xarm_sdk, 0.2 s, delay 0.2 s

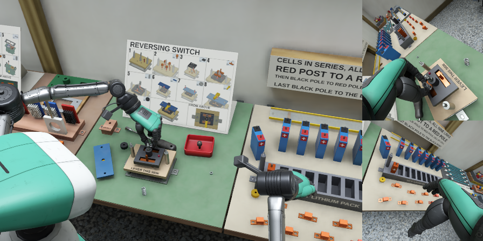R 535 -308 1069, 0 0 -100, 100 0 0, 96, tips 15 -12 123, 21 106 124, 4 106 125, -13 107 122, -28 104 102. L 522 188 948, -4 -4 -100, -34 94 -2, 2, tips 15 -34 125, 16 -58 126, 7 -45 64, -10 -42 58, -22 -40 53. Base. Camera -41 -550 1926, 50 52 -69, 68 -73 -5
right.set_servo_cartesian([534.8, -308.4, 1068.8, -180.0, 0.0, 90.0])
right.set_gripper_position(850)
right.move_thumb(14.9, -12.0, 123.1)
right.move_index(21.1, 105.6, 124.2)
right.move_middle(3.9, 106.3, 125.3)
right.move_ring(-12.5, 106.7, 121.6)
right.move_little(-28.2, 104.4, 102.2)
left.set_servo_cartesian([522.1, 187.9, 947.7, -178.8, -2.8, -160.2])
left.set_gripper_position(19)
left.move_thumb(14.8, -34.1, 124.6)
left.move_index(15.7, -57.7, 126.0)
left.move_middle(6.8, -44.8, 64.4)
left.move_ring(-9.7, -41.6, 57.8)
left.move_little(-21.6, -40.5, 52.6)
base.move(0.0, 0.0, 0.0)

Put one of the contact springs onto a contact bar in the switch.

left.set_servo_cartesian([522.3, 187.9, 942.2, -178.8, -2.8, -160.2])
left.set_gripper_position(0)
left.move_thumb(15.7, -42.2, 122.4)
left.move_index(16.7, -50.7, 123.4)
left.move_middle(6.8, -44.7, 64.2)
left.move_ring(-9.9, -41.1, 58.0)
left.move_little(-21.1, -40.0, 52.9)
base.move(0.0, 0.1, 0.0)
